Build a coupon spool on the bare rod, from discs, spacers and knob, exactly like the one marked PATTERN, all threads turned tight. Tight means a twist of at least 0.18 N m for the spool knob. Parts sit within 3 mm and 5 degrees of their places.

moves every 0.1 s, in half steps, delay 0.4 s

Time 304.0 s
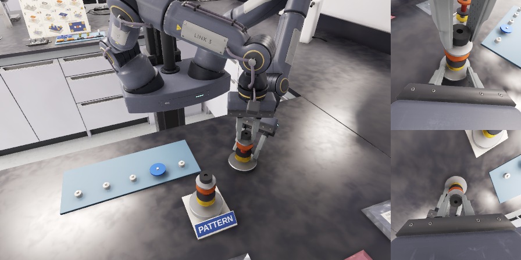C539 R534607371500600501402500520028e465527401 L535627374458565437417500555053e581528456

R496500502500618500500
R496500502500620500500
R496500500500618500500
R496500500500616500500
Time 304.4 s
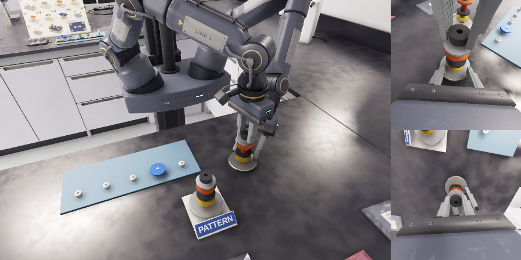C539 R534607371500600500452500588027e468523405 L535627374458565437417500555053e581528456

R496500500500618500500
R496500500500618500500
R496500500500618500500
R496500500500618500500
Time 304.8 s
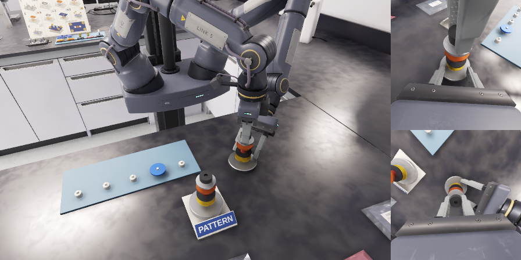C539 R534607371500600500537500593027e471521410 L535627374458565437417500555053e581528456

R496500500500618500500
R496500500500618500500
R496500500500618500500
R496500500500618500500
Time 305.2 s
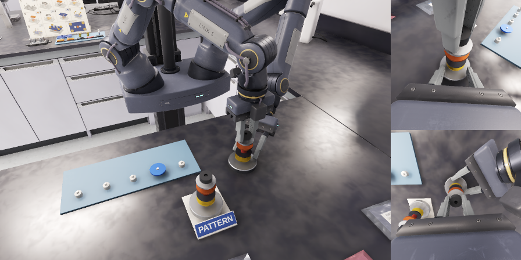C539 R534607371500600500595500531027e475520415 L535627374458565437417500555053e581528456

R496500500500618500500
R496500500500620500500
R496500500500620500500
R496500500500610500510
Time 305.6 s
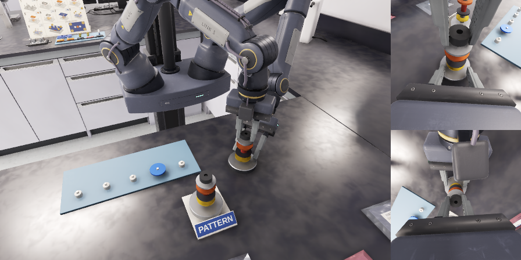C539 R534607371500600500585500448027e480519420 L535627374458565437417500555053e581528456

R496500500500570500500
R496500500500526500500
hold
hold
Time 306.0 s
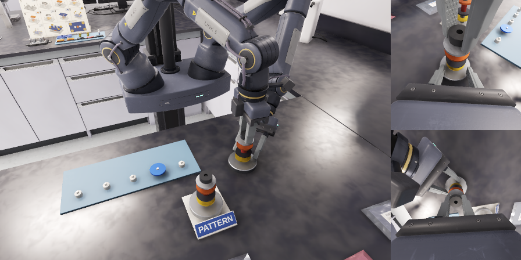C539 R534607371500600500515500401027e485520425 L535627374458565437417500555053e581528456

hold
R500498502500490500500
R498498502500450500500
R498498500500408500500
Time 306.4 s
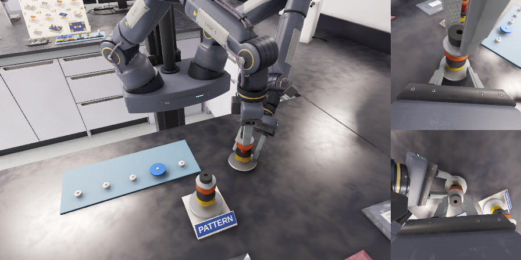C539 R533608371500600500493500400037e486521426 L535627374458565437417500555053e581528456

R498500500500390500500
R498500500500386498500
R498498500500382498500
R498498500500384500500
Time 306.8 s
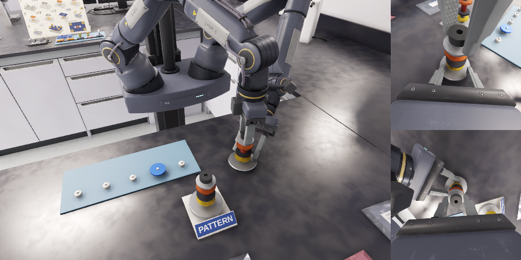C539 R533607371499600500519500402037e485520425 L535627374458565437417500555053e581528456

R498498500500384500500
R498500502500382500500
R498500502500384500500
R498500500500384500500
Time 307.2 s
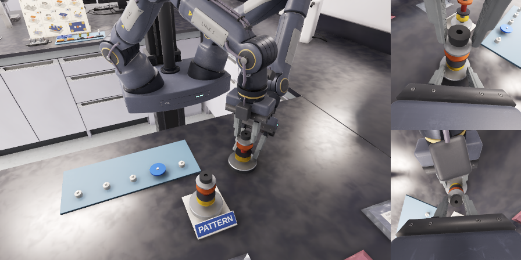C539 R533607371500600500587500450037e480519420 L535627374458565437417500555053e581528456

R498498500500384500500
R500498500500386500500
R500500500500384500500
R498500500500384500500
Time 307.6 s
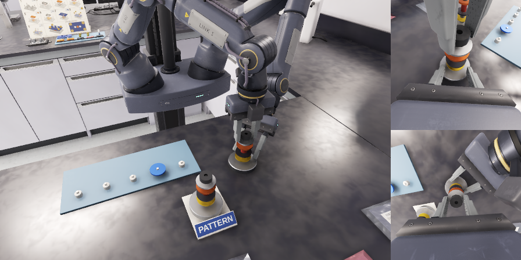C539 R533607371500600500594500535037e476519415 L535627374458565437417500555053e581528456

R498500502500384500500
R498498502500384500500
R498500500500382500500
R498500500500384500500
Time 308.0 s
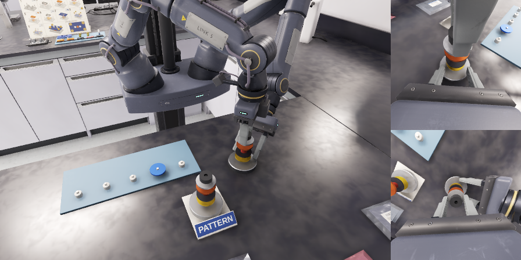C539 R534608371500600500534500594037e472521410 L535627374458565437417500555053e581528456

R498500502500384500500
R498498502500382500500
R498500500500382500500
R500500500500386500500
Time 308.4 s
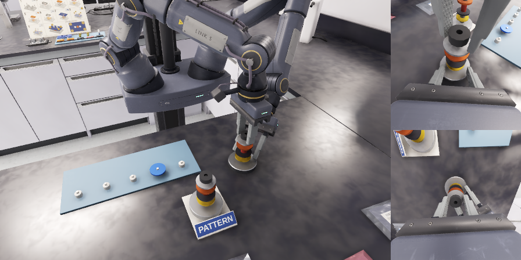C539 R533607371500600500450500586037e468523405 L535627374458565437417500555053e581528456

R498500500500384500500
R498498500500394500481
R498500500500430500500
R500500502500474500500
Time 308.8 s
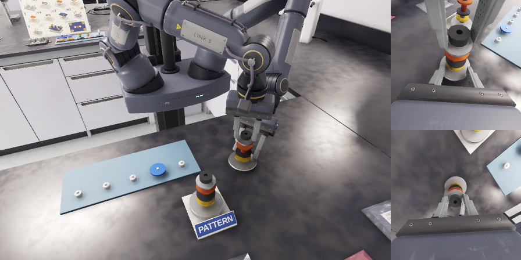C539 R533607371500600500401500516037e465526401 L535627374458565437417500555053e581528456

hold
hold
hold
R496500500500550500500
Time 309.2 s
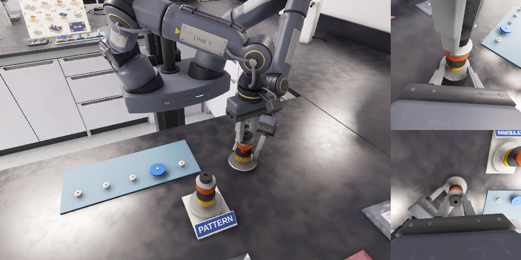C539 R534607371500600500411500455029e463529398 L535627374458565437417500555053e581528456

R496500500500598500500
R496500500500616500500
R496500500500618500500
R496500500500620500500
R496500500500616500500
